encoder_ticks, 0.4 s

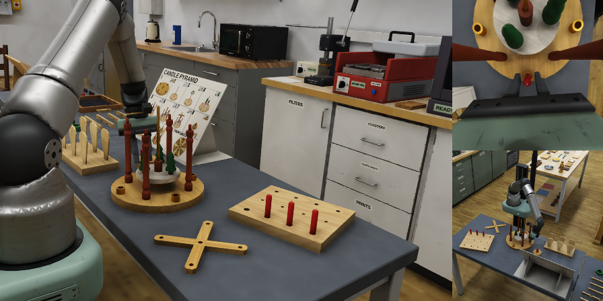R joints -43 49 9 82 -19 62 150, 439 399 70, 0 -27 -96, -100 0 0, 30. Torso joints 501. Base. Camera -87 -685 494, 58 75 -31, 80 -60 5
1554,2609,2147,2982,1835,2758,3760,30,501,0,0,2048

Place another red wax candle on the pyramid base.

1557,2572,2172,2923,1838,2856,3751,30,502,0,0,2048
